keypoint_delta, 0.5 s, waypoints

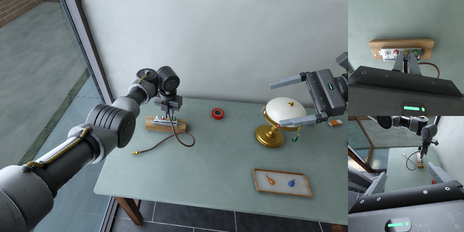R 283 350 349, -86 49 15, 6 -19 98, 110. L -24 633 549, 0 100 0, 94 0 -35, 15. Camera 710, 0 76 65, 100 0 0

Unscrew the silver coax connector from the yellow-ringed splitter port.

R500500500 L500500500484500492518501509
